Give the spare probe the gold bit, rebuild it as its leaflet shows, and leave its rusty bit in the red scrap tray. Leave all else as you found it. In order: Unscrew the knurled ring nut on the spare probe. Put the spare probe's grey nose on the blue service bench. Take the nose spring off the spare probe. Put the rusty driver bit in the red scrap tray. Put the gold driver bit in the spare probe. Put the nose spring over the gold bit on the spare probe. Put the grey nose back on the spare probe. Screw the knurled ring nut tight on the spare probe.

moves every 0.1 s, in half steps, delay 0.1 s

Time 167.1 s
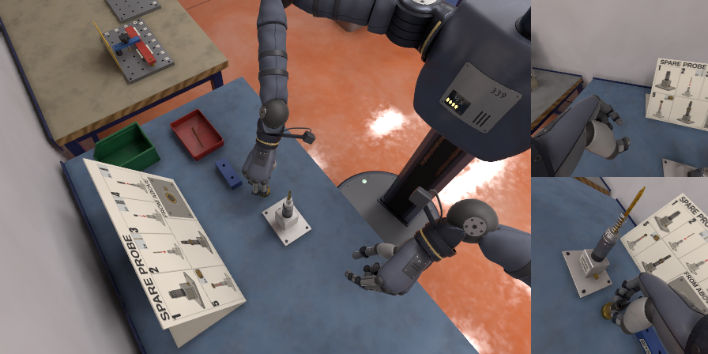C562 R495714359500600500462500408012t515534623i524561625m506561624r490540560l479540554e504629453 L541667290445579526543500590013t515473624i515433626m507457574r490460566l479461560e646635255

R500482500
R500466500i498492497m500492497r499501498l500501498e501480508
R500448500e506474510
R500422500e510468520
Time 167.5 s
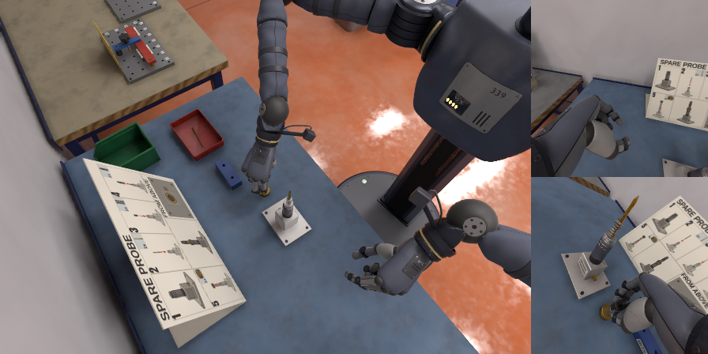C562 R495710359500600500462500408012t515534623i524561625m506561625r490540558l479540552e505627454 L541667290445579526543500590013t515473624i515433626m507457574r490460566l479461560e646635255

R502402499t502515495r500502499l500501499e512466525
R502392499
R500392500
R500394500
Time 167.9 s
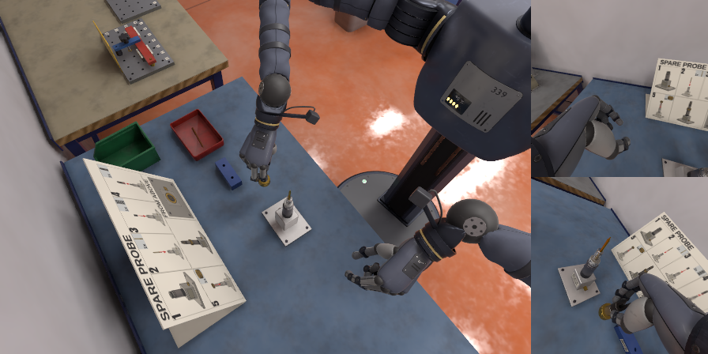C562 R495691358500600500462499408012t515534624i524561625m506561625r490542556l478542551e507620458 L541667290445579526543500590013t515473624i515433626m507457574r490460566l479461560e646635255

R501394497
R507396491e504466494
R515402479
R527428461502504499500
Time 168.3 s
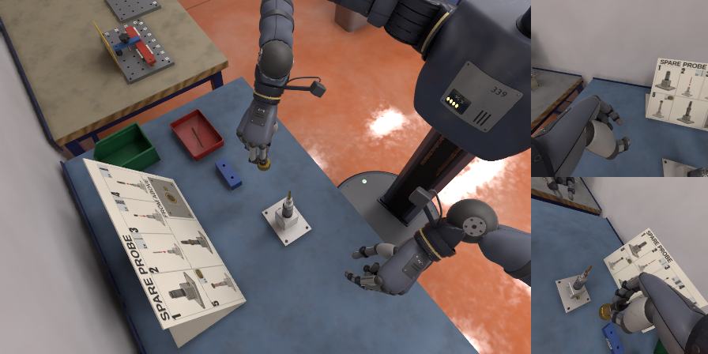C562 R495671358500600500462500408012t515534624i524561625m506561625r490543556l478542551e509615461 L541667290445579526543500590013t515473624i515433626m507457574r490460566l479461560e646635255

R537458444502510499500
R541484436500512500500
R544498434500510500500e483464427
R544504434500510500500e485466422
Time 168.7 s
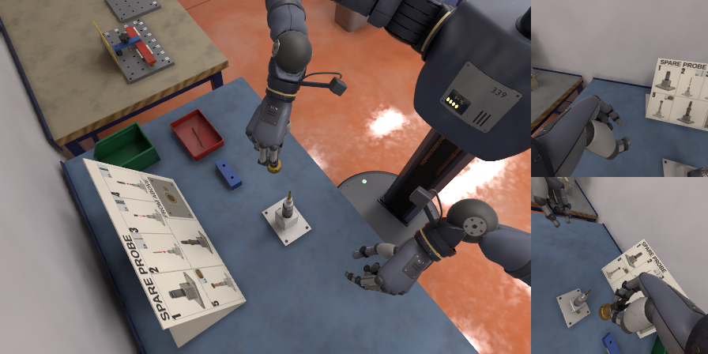C562 R503658347500600500456500410012t515534624i524561625m506561625r490543556l478542551e506607450 L541667290445579526543500590013t515473624i515433626m507457574r490460566l479461560e646635255

R542502439498510501500e490472424
R528502463
R510502487500502500500
hold
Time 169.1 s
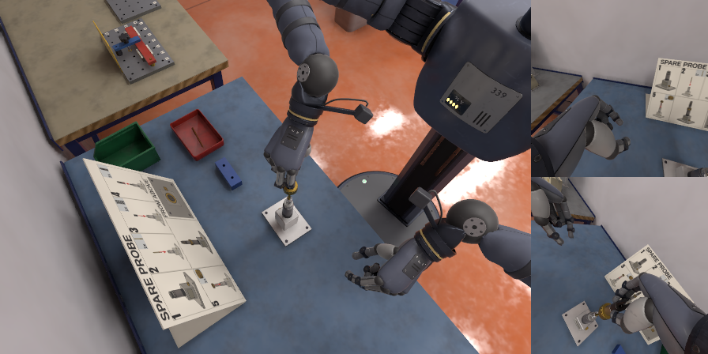C562 R511659336500600500451500413012t515534624i524561625m506561625r490543556l478542551e504601435 L541668290445579526543500590013t515473624i515433626m507457574r490460566l479461560e645635255

hold
hold
hold
hold
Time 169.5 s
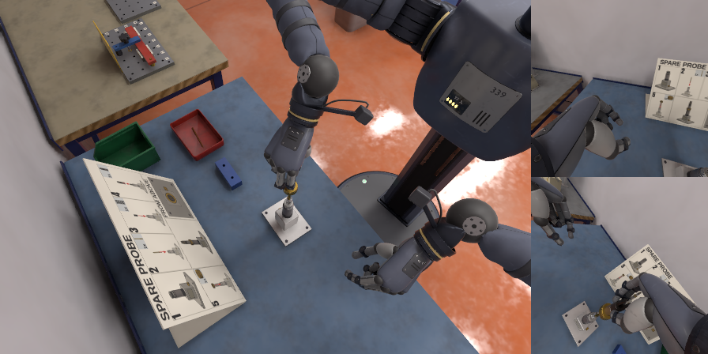C562 R511659335500600500451500413012t515534624i524561625m506561625r490543556l478542551e504601435 L541667291445579526543500590013t515473624i515433626m507457574r490460566l479461560e646635255

hold
hold
R501508502497504503500
R503518503493508505500
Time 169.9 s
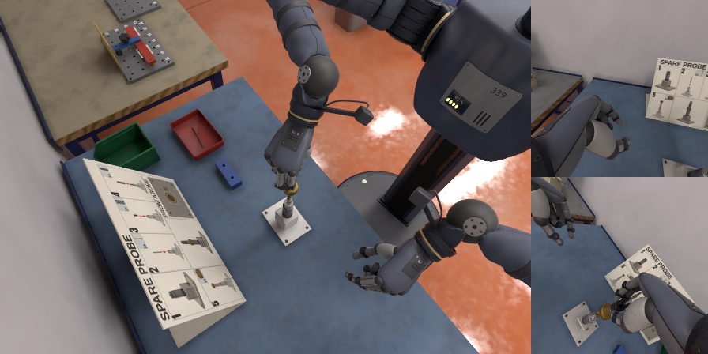C562 R511659335500600500451500413012t515534624i524561625m506561625r490543556l478542551e504601435 L541667290445579526543500590013t515473624i515433626m507457574r490460566l479461560e646635255

R503530503
R502536499
R500538500 L500500500
R500536500
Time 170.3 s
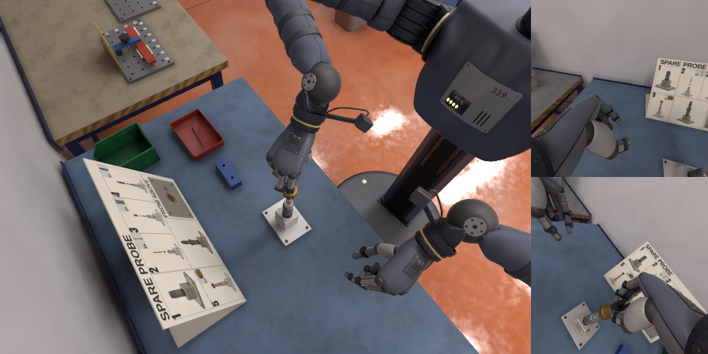C562 R511665335498600498448497415012t515534624i524561625m506561625r490543556l478542551e503604435 L541667290445579526543500590013t515473624i515433626m507457574r490460566l479461560e646635255

R500530500
R500520500
hold
hold
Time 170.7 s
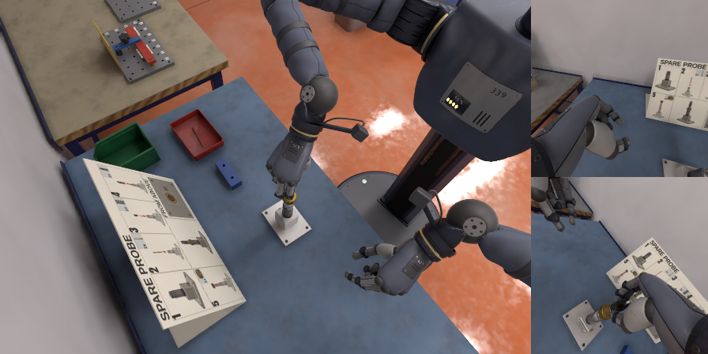C562 R511672335498600498448497415012t515534624i524561625m506561625r490543556l478542551e502607434 L541667290445579526543500590013t515473624i515433626m507457574r490460566l479461560e646635255

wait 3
R501500502
Rt503516494i499493498m499492496
hold
R500498500
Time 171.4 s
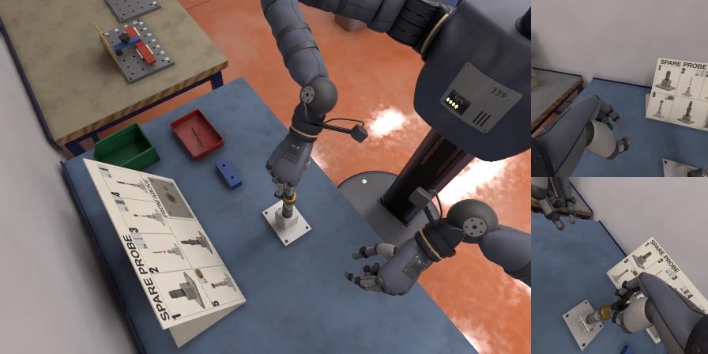C562 R511672335498600497448497415012t516534624i524561625m506561625r490543556l478542551e502608434 L541667290445579526543500590013t515473624i515433626m507457574r490460566l479461560e646635255

hold
Rt501514495
hold
R501500502496500500500
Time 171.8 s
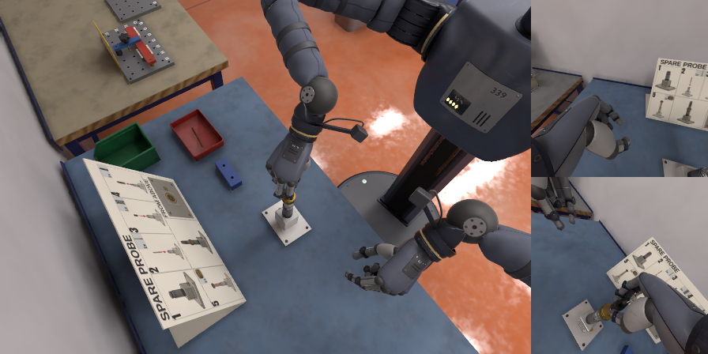C562 R511672335498600497448497415011t517535623i524561625m505560624r490543556l478542551e502607434 L541667290445579526543500590013t515473624i515433626m507457574r490460566l479461560e646635255

R501502502493500499500
hold
R501500502
R503500501498500501500
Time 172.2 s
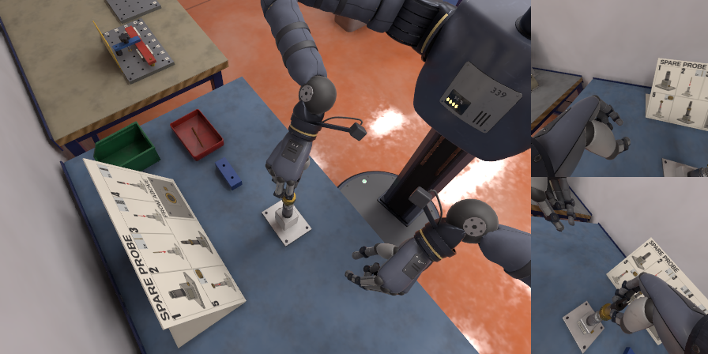C562 R511673336499600494448494415011t517535623i524561625m505560624r490543556l478542551e502609435 L541667290445579526543500590013t515473624i515433626m507457574r490460566l479461560e646635255

Rt500514495i498492497
R500498500500500500500
Re501492497
R500498500
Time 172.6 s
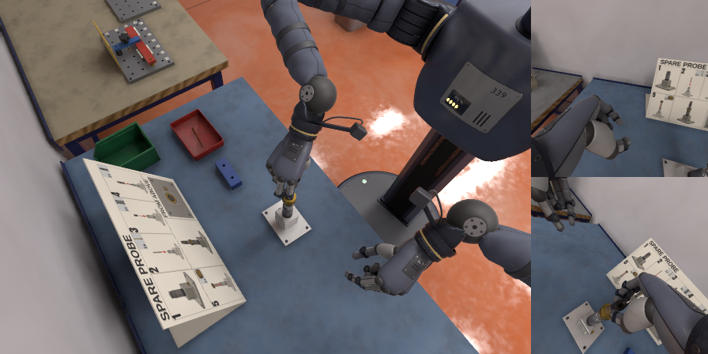C562 R511673336498600494448494415011t517535623i524561625m505560624r490543556l478542551e502609436 L541667290445579526543500590013t515473624i515433626m507457574r490460566l479461560e646635255

hold
hold
hold
R502500499t499514495
R502502499
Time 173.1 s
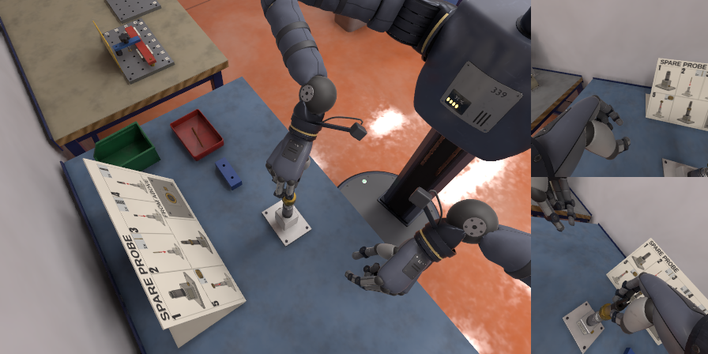C562 R511673336498600494448494415011t517535623i524561625m505560624r490543556l478542551e502608436 L541667290445579526543500590013t515473624i515433626m507457574r490460566l479461560e646635255

R502504499
hold
R501502502
R501504502
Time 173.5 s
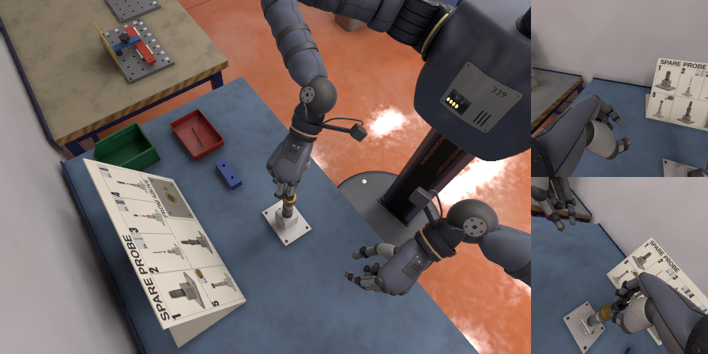C562 R512673335498600494448494415011t515534623i524561625m505561624r490543556l478542551e502608435 L541667290445579526543500590013t515473624i515433626m507457574r490460566l479461560e646635255

hold
R500504500
hold
hold
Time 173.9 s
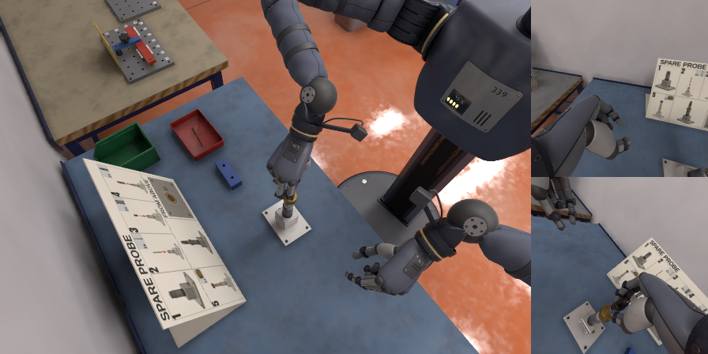C562 R512674336498600494448494415011t515535623i524561625m505561624r490543556l478542551e502609435 L541667290445579526543500590013t515473624i515433626m507457574r490460566l479461560e646635255

hold
R498500501500484500500
R498498501500470500500
R496500502500464500500
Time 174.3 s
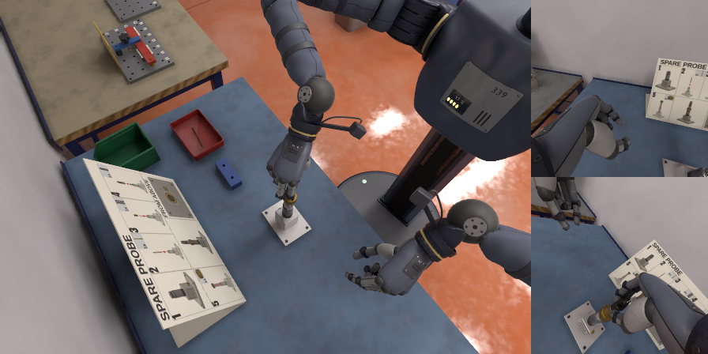C562 R512674336499600494455494411011t515535623i524561625m505561624r490543556l478542551e502609436 L541667290445579526543500590013t515473624i515433626m507457574r490460566l479461560e646635255

R498498501500468500500
R500498500500494500500e502494504
R502500499500522500500e499494492
R502500499500534500500
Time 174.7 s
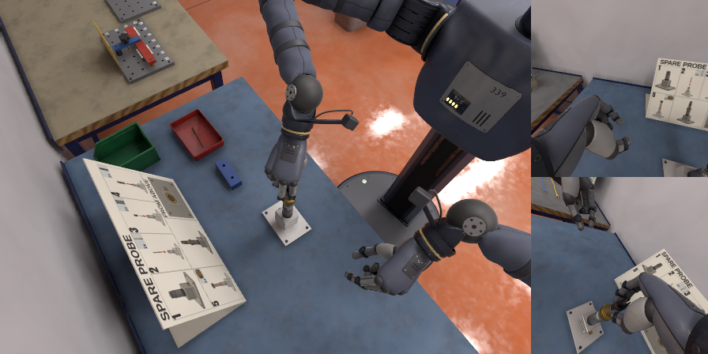C562 R511674336500600494466494406011t515535623i524561625m505561624r490543556l478542551e502609439 L541667290445579526543500590013t515473624i515433626m507457574r490460566l479461560e646635255

R502500499498534501500
R500500500498522501500
hold
R500498500500502500500
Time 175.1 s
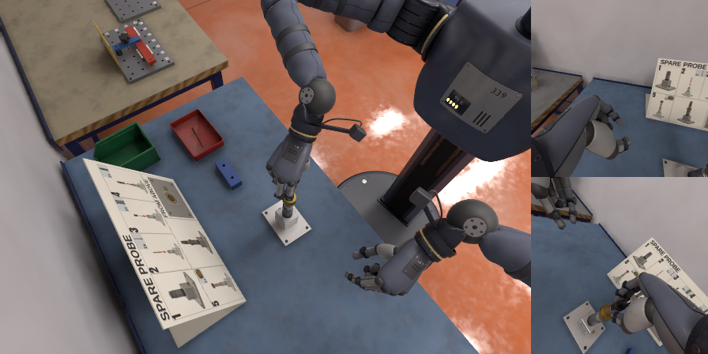C562 R511674336498600494448494415011t515535623i524561625m505561624r490543556l478542551e502609436 L541667290445579526543500590013t515473624i515433626m507457574r490460566l479461560e646635255

R502498499
hold
hold
hold
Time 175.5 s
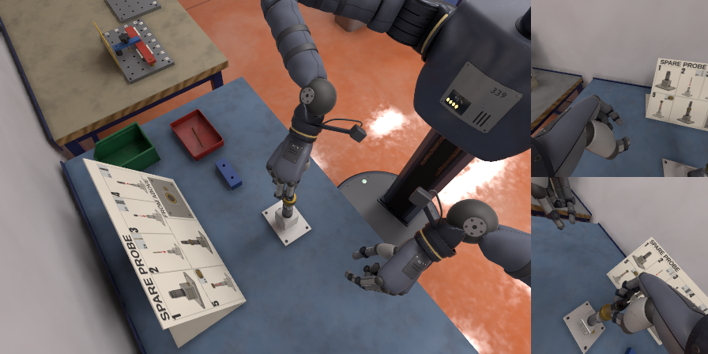C562 R512674335498600494448494415011t515535623i524561625m505561624r490543556l478542551e502609435 L541667290445579526543500590013t515473624i515433626m507457574r490460566l479461560e646635255

R500504500500498500500
R501512502501496502500
R501514502
R501514502500498500500
R500512500500498500500
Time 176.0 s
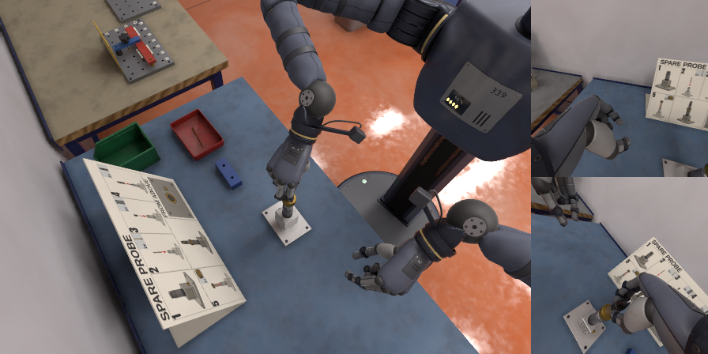C562 R512676336498600494449494414011t515535623i524561625m505561624r490543556l478542551e501610435 L541667290445579526543500590013t515473624i515433626m507457574r490460566l479461560e646635255

R500510500
R500508500
R500510500e500498496
R500510500
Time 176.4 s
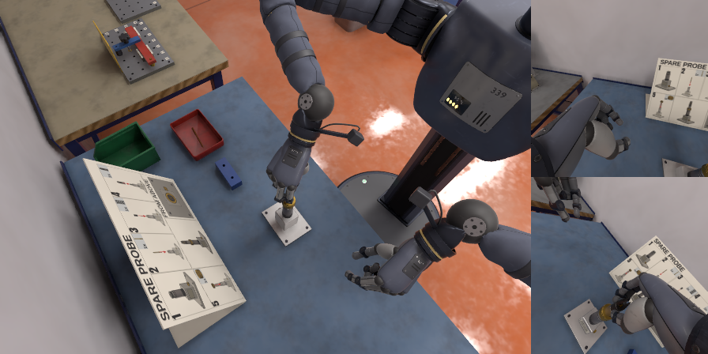C562 R511679336498600494450494414011t515535623i524561625m505561624r490543556l478542551e501611435 L541667290445579526543500590013t515473624i515433626m507457574r490460566l479461560e646635255

R502508499
hold
R501502502
hold
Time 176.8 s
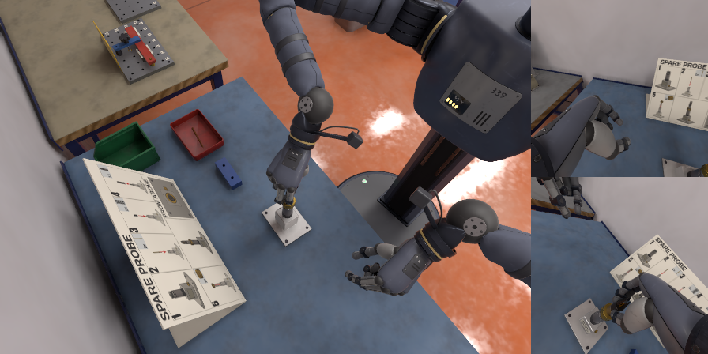C562 R512681336498600494450494414011t515535623i524561625m505561624r490543556l478542551e501612434 L541667290445579526543500590013t515473624i515433626m507457574r490460566l479461560e646635255

hold
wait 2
R500500500
hold
hold
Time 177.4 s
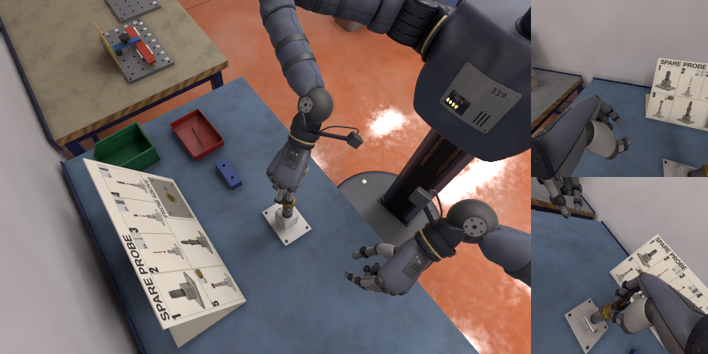C562 R511681336498600494450494414011t515535623i524561625m505561624r490543556l478542551e501612434 L541667290445579526543500590013t515473624i515433626m507457574r490460566l479461560e646635255

R500502500t500507498i499496499m500496498
Rt500501500i500500501m500499500
Rt500499500i500502500m500502500
Rt500498500i500503500m500503500
Rt500497500i500504500m500504500
Rt500491500i500508500m500508500r500499502l500499501
Rt500488501i500509500m500510501r500497503l501498505
Ri500507500m501508501r500498506l500499504
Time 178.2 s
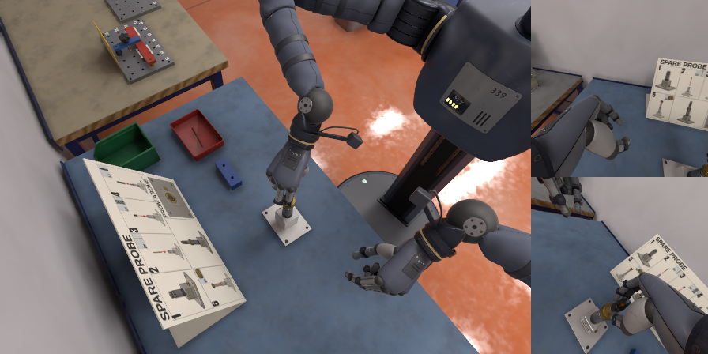C562 R511681336498600494450494414022t515529624i524566625m505566625r490542556l478542551e501612434 L541667290445579526543500590013t515473624i515433626m507457574r490460566l479461560e646635255

Ri500504500r500499504l501498504
Rl500499504
Rr500500502l501499504
Rr500500502
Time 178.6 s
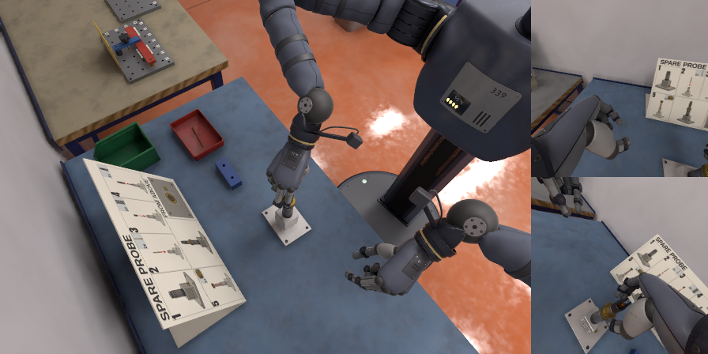C562 R511681336498600494450494414039t515520625i524574625m506574626r490540562l479539556e501612434 L541667290445579526543500590013t515473624i515433626m507457574r490460566l479461560e646635255

R500504500502492499500r500500502
R499516498506478500500r500500502l500500501
R497524497508470499500r500500502
R497526497507466497500r500500502
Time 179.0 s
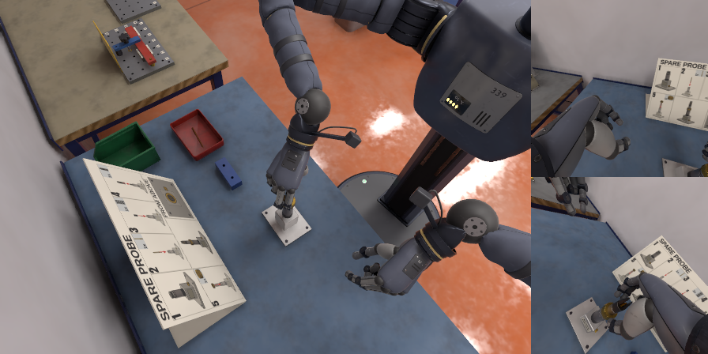C562 R511683336498600496456496410039t515520625i524574625m506574626r490540564l479539559e501612434 L541667290445579526543500590013t515473624i515433626m507457574r490460566l479461560e646635255

R497520499506460498500e502484495
R500510500502452499500e504476494
R500502500500448500500e503484501
R500502500500444500500e498512505
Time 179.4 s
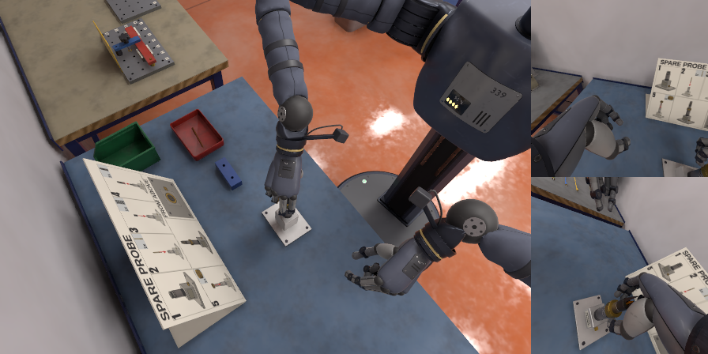C562 R511687335500600500485500401039t515520625i524574625m506574626r490540566l479539560e501609433 L541667290445579526543500590013t515473624i515433626m507457574r490460566l479461560e646635255

R497502499500440500500e492548507
R499502498500438500500e490572506
R501502502500436500500e491576495
R501502502500424500500e491578478
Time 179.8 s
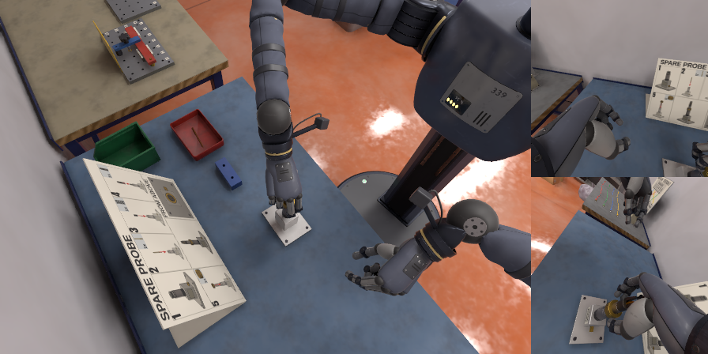C562 R511687335500600501528501404039t515520625i524574625m506574626r490540566l479539560e500617434 L541667290445579526543500590013t515473624i515433626m507457574r490460566l479461560e646635255

R500504500500410500500
R500504500500400500500
R501504497500398500500
R501504497500398500500e504510405
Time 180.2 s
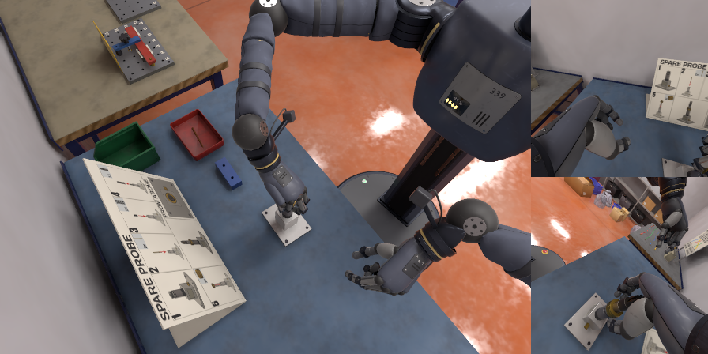C562 R511688336500600501573500432039t515520625i524574625m506574626r490540566l479539560e499630425 L541667290445579526543500590013t515473624i515433626m507457574r490460566l479461560e646635255

R500504500500398500500
R500504500501398502500e515488405
R500506500501398502500
R497502499502398504500e523486419
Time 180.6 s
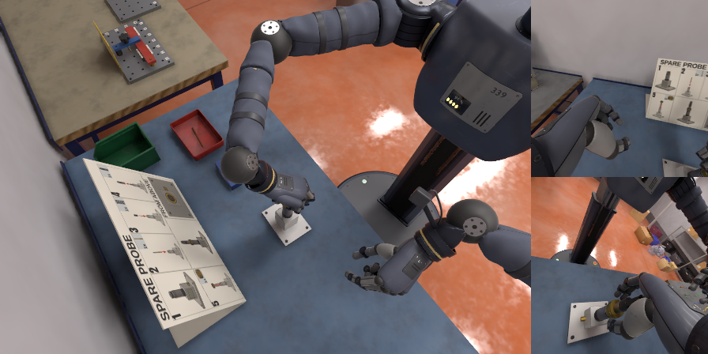C562 R511689335501600499599499510039t515520625i524574625m506574626r490540566l479539560e500632405 L541667290445579526543500590013t515473624i515433626m507457574r490460566l479461560e646635255

R500504500502398504500e524478427
R498502501502398504500e524466436
R498502501502400504500e523458445
R498502501501428502500e516464465
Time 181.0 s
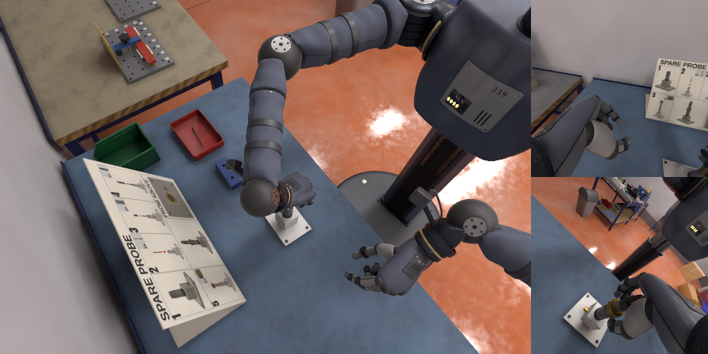C562 R511689335501600499572500569039t515520625i524574625m506574626r490540566l479539560e505627389 L541667290445579526543500590013t515473624i515433626m507457574r490460566l479461560e646635255

R498500501501468502500
hold
hold
Rt500502500i500499500m500498500
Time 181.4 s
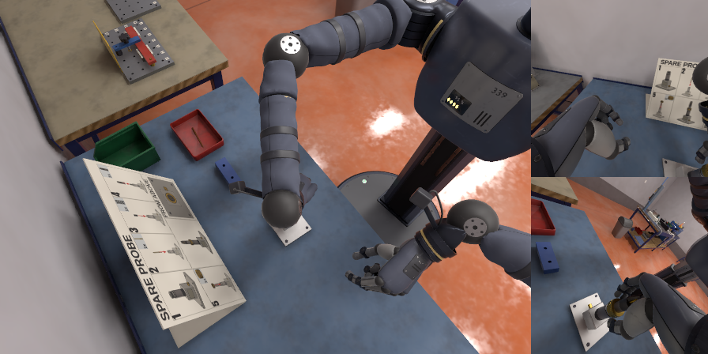C562 R511690335501600500537500593039t515520625i524574625m506574626r490540566l479539560e507623385 L541667290445579526543500590013t515473624i515433626m507457574r490460566l479461560e646635255

R499500498t500506500i500495500m500494500
hold
Rt500505500i500495500m500494500
Rt500504500i500495500m500496500
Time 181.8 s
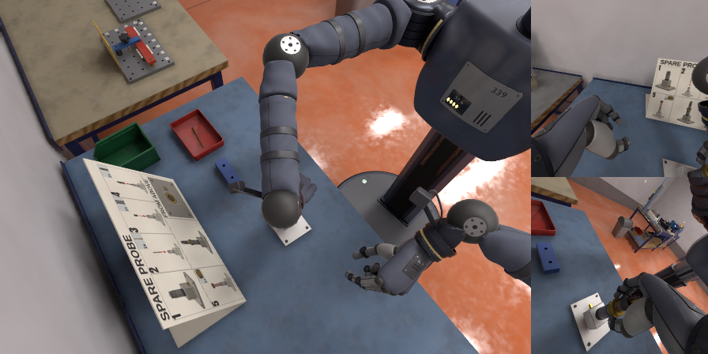C562 R511690335500600500538500593031t515524625i524570625m506569626r490540566l479539560e507623385 L541667290445579526543500590013t515473624i515433626m507457574r490460566l479461560e646635255

Rt501512497i499495499m500494498r500500499l500500499
Rt502523492i499490497m499489495r500500497l501500497
R500500500500508500500t503525492m499489495
R501500502500546500500t502522493i499490497m500489496r500500497l501501497
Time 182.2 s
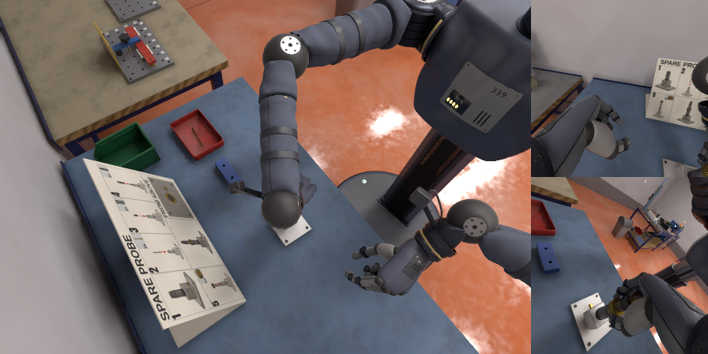C562 R511690335500600500538500592025t515527624i524567625m506567625r490540564l479539558e507623385 L541667290445579526543500590013t515473624i515433626m507457574r490460566l479461560e646635255

R501500502498586501500t502516495i499493498m500491497r500500497l501501497e484508535
R501500502498606501500t501515496m500492498
R501500502500610500500t501517495m500492497r500500497l500500498e475506571
R501500502499612498500t502518495i498492498m500491497r500500497l500500498
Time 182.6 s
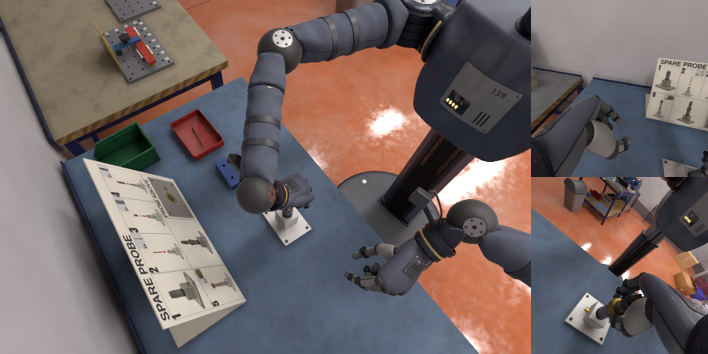C562 R511690335499600500579501561025t515527624i524567625m506567625r490540561l479540555e504625392 L541668290445579527543500590013t515473624i515433626m507457574r490460566l479461560e646635255

R500500500499612498500t503520494l500500498e476498594 Le500502500
R500500500498610501500t503519495r500501498l500501498
R501500502498610501500e488486607
R501500502498612501500r499501499
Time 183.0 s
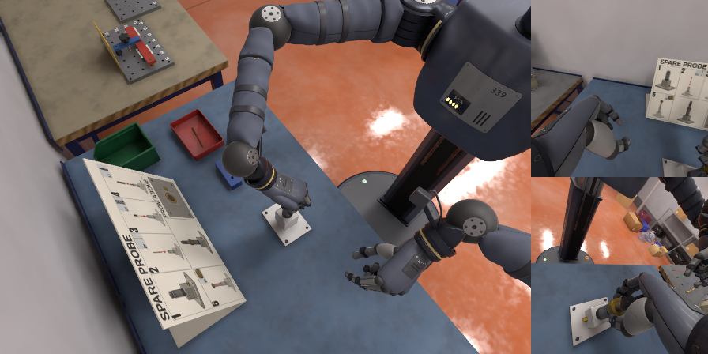C562 R511690335499600501596501473025t515527624i524567625m506566625r490540558l479540552e499625410 L541667290445579527543500590013t515473624i515433626m507457574r490460566l479461560e646635255

R500500500498610501500
R500500500498598501500t502517495i499492498r500501499l500501499e506462567
R500500500498586501500i499493498m500492497
R500500500498576501500t501516495r500501499e511436517
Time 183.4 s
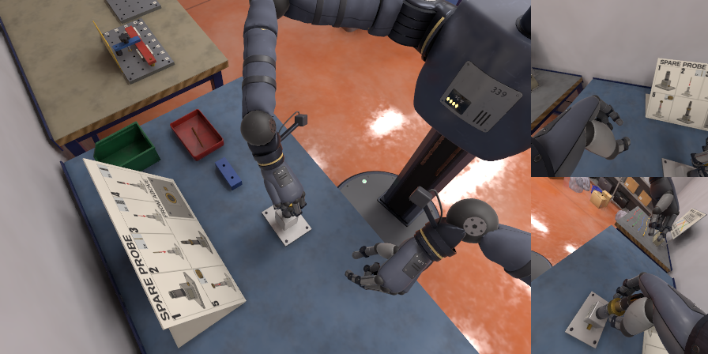C562 R511690335499600501557501418025t515527624i524567625m506567625r490541557l479541552e499619428 L541667291445579526543500590013t515473624i515433626m507457574r490460566l479461560e646635255

R500500500497564499500r499501499
R500500500499554498500
R502500499502548499500t501514497i499494499m500493498r500501499e506470493
R502500499502548499500e499506503
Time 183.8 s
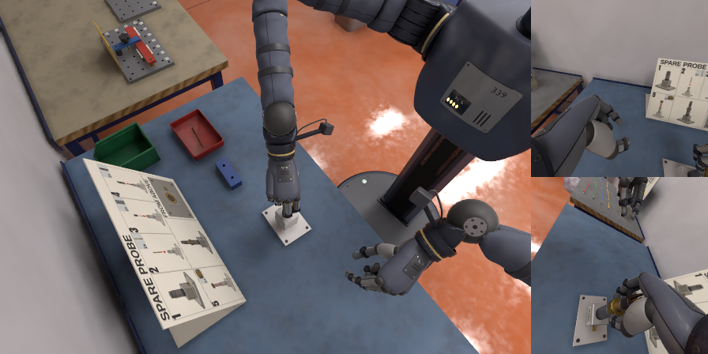C562 R511690335500600500507500400025t515527624i524567625m506567625r490542556l478542551e502606430 L541667290445579526543500590013t515473624i515433626m507457574r490460566l479461560e646635255

R502500499500556500500t502515496e492538516
R500502500500568500500t503517495i499494498m499492497e489560509
R500500500500576500500t504518495i499493498m499491496
R498500501500588500500t504516496m500491497
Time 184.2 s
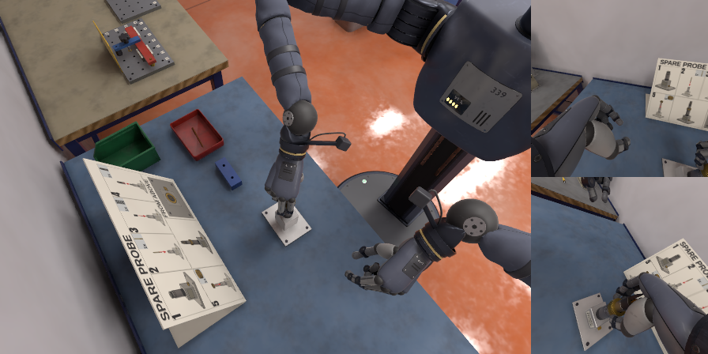C562 R511690335500600500470500404025t513527624i524567625m506567625r490543556l478542551e500612432 L541667290445579526543500590013t515473624i515433626m507457574r490460566l479461560e646635255

R499500498501602502500t503516496m500491497
R499500498501610502500t502517495
R499500498500612500500e504512394
R499500498500614500500
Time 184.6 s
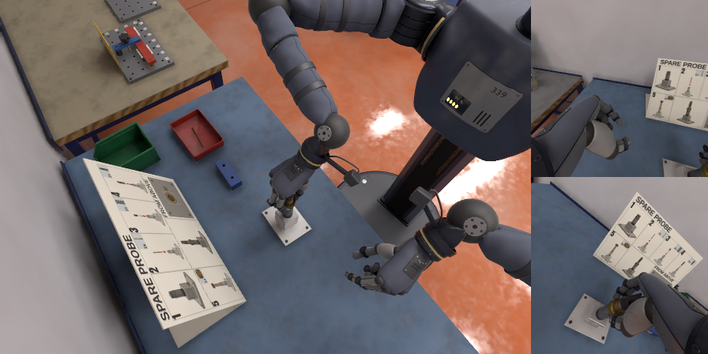C562 R511690335500600499410500456025t515527624i524567625m506566625r490543556l478542551e499617419 L541667290445579526543500590013t515473624i515433626m507457574r490460566l479461560e646635255

R500500500503614501500e518518395
R500500500504612500500e523506404
R500500500504612498500e531472412
R500500500502612499500e536456418
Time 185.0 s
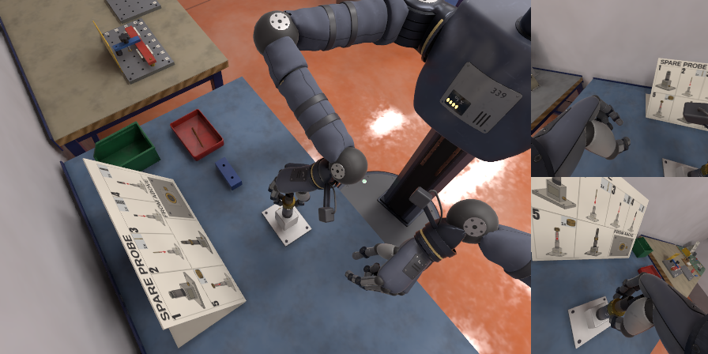C562 R511690335500600499407500537025t514527624i524566625m506566625r490543556l478542551e502620398 L541668290445579526543500590013t515473624i515433626m507457574r490460566l479461560e646635255

R501500502502610499500t503515497i499494499m500493498e537454431
R500500500502580499500t501507499i499497500m500497499e527466456
R500500500502536499500t500499500i500501500m500501500
Rt500498500i500502500m500501500
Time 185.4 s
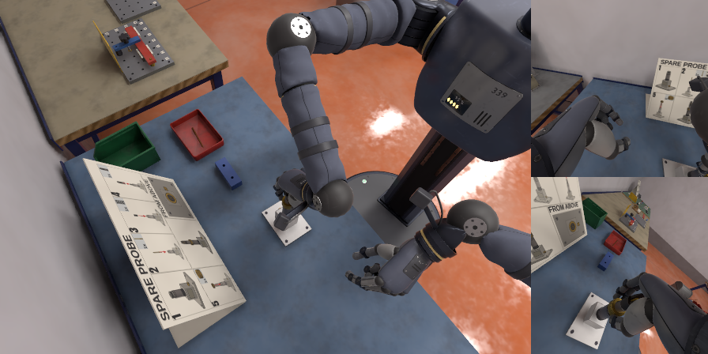C562 R511690335499600500449500586026t513526624i524567625m506567626r490543556l478542551e509611384 L541668290445579526543500590013t515473624i515433626m507457574r490460566l479461560e646635255

R501500502t501497500i500503500m500502500
Rt501497500i500504500m500504500
Rt501497500i500502500
Ri500501500m500503500r500499501l500499501
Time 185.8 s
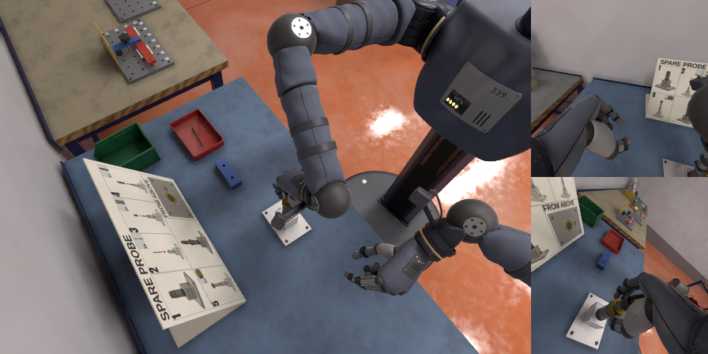C562 R511690335499600500450499586033t514522624i524571625m506571626r490543556l478542551e510611384 L541667290445579526543500590013t515473624i515433626m507457574r490460566l479461560e646635255

Ri500501500r500499502
Rr500499505l501498505
Rr500499504l501499504
R500500500500468500500i500501500r500499507
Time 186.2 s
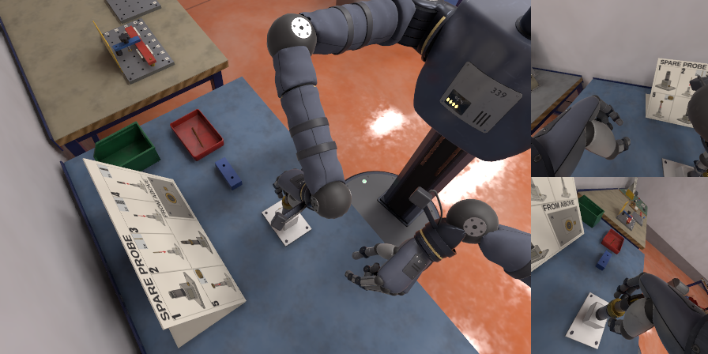C562 R511690335500600500450499586036t514521624i524572625m506573626r490541559l479540554e510611384 L541667290445579526543500590013t515473624i515433626m507457574r490460566l479461560e646635255

R500500500500424500500t501500500l501498503
R501498502500396500500r500499504l500499503e489466541
R501498502500390500500r500500502
R501498502500390500500e482472566
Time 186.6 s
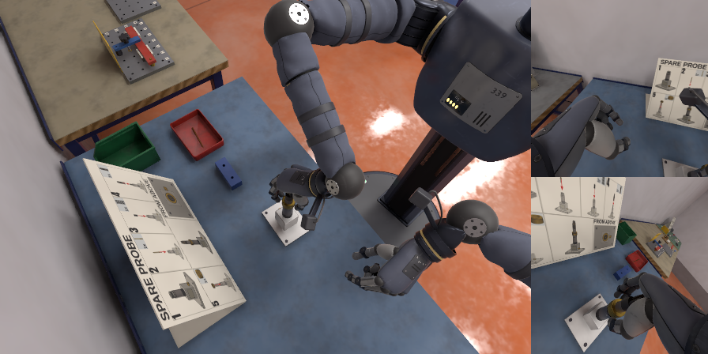C562 R511690335500600500411500545037t515521624i524572625m506573626r490540565l479538558e508607388 L541668290445579527543500590013t515473624i515433626m507457574r490460566l479461560e646635255

R500500500499390498500l500500501e481474579
R500500500499390498500l500500501e475498597
R501500502500390500500e471524614
R499500503498390501500e477536622
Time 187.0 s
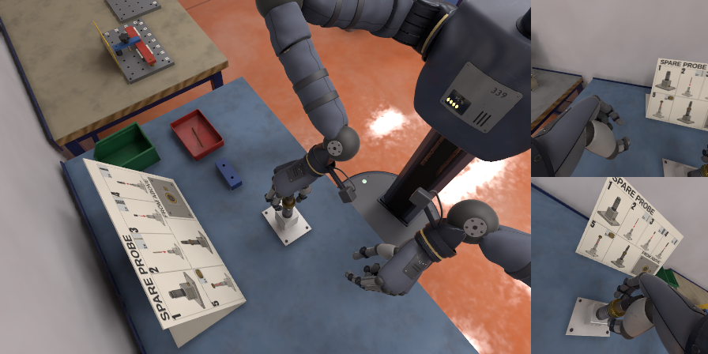C562 R511690335500600501403500475037t515521624i524573625m506573626r490540566l478539559e504603405 L541667290445579527543500590013t515473624i515433626m507457574r490460566l479461560e646635255

R498500501497390499500
R498500501499402498500
R497500499499420498500
R499500498499428498500e509472516
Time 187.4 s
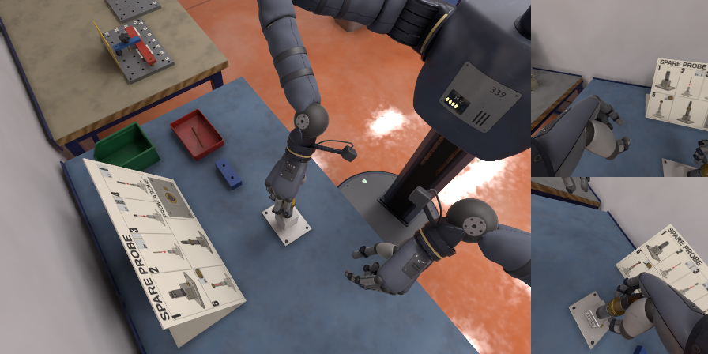C562 R511690336500600501457501410037t515521624i524573625m506573626r490540566l478539559e501607426 L541667291445579526543500590013t515473624i515433626m507457574r490460566l479461560e646635255

R499498498499436498500
R497496499498448501500e507476495
R496498500498454501500e497514508
R496500502500456500500
